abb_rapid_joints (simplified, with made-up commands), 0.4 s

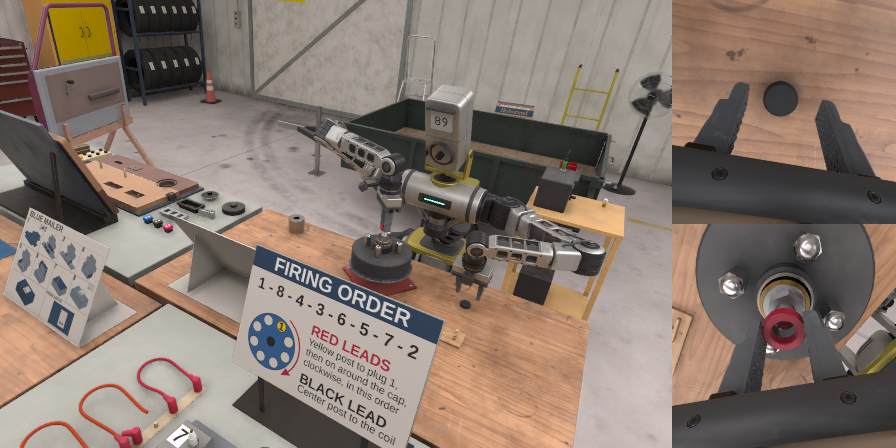R joints 136 32 -104 119 -50 83 126, 302 -85 211, 0 0 -100, -72 -69 0, 31. L joints 93 62 -93 134 -75 94 -109, 264 210 58, -26 0 -97, 2 100 0, 56. Torso joints 322. Base. Camera 1434 422 865, -75 -46 -47, -55 83 6
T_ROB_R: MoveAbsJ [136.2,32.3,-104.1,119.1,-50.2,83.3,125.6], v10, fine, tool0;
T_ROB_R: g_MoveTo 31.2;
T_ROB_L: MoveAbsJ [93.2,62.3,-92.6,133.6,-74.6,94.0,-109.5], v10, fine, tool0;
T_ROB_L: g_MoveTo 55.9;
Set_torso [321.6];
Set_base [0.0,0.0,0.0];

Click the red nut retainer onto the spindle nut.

T_ROB_R: MoveAbsJ [135.0,32.4,-105.1,120.6,-52.0,81.5,126.3], v40, fine, tool0;
T_ROB_R: g_MoveTo 0.0;
Set_base [-0.1,-0.1,0.0];
